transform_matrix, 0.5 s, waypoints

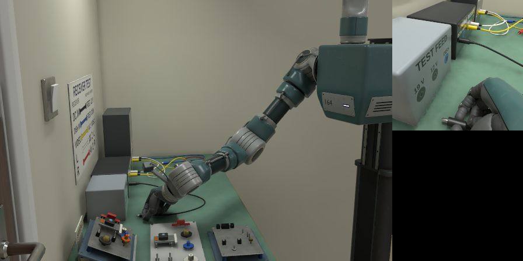R 651 -153 -4, 53 -14 -84, -23 -97 1, 0, tips 18 35 106, 19 56 108, 7 44 71, -10 41 64, -21 39 57. Base. Camera 874 922 495, -34 -92 -21, -94 35 -1
matrix: 0.816 -0.232 0.529 0.651 -0.187 -0.973 -0.139 -0.153 0.546 0.015 -0.837 -0.004; gripper: 0.000; thumb: 0.018 0.035 0.106; index: 0.019 0.056 0.108; middle: 0.007 0.044 0.071; ring: -0.010 0.041 0.064; little: -0.021 0.039 0.057
base: 0.000 0.000 0.000

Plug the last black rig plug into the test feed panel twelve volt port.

matrix: 0.823 -0.232 0.518 0.641 -0.189 -0.972 -0.136 -0.151 0.536 0.014 -0.844 0.022; thumb: 0.021 0.056 0.093; index: 0.024 0.036 0.094; middle: 0.007 0.044 0.066; ring: -0.010 0.040 0.058; little: -0.020 0.039 0.053
